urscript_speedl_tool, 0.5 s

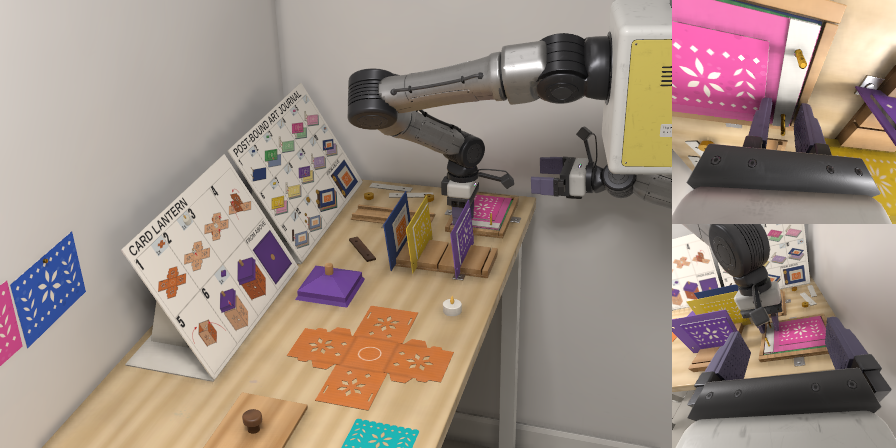R 404 986 2005, -93 6 36, 36 0 93, 94. L 229 1084 2011, 0 100 0, -34 0 -94, 31. Base. Camera 1937, -3 47 88, 100 6 0

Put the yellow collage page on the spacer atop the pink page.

speedl(in_tool([0.000, 0.000, 0.000, 0.00, 0.00, 0.00]), a=5) # right
rq_move(0) # right
speedl(in_tool([-0.014, 0.010, -0.088, -0.02, 0.02, -0.30]), a=5) # left
rq_move(172) # left
set_base([0.000, 0.000, 0.000])
